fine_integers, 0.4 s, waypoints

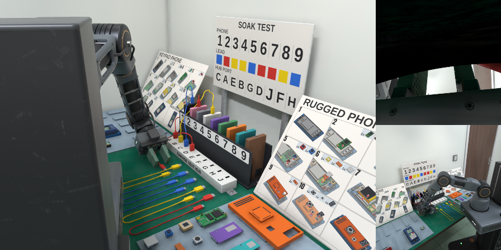R 379 -215 826, -80 -33 -50, 39 -92 0, 32. Base. Camera -461 -154 1307, 90 -16 -39, -18 -98 0
37904,-21524,82642,25102,5050,-14534,3204,0,0,0

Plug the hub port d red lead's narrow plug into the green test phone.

37856,-21511,81947,25097,5032,-14448,0,10,0,3
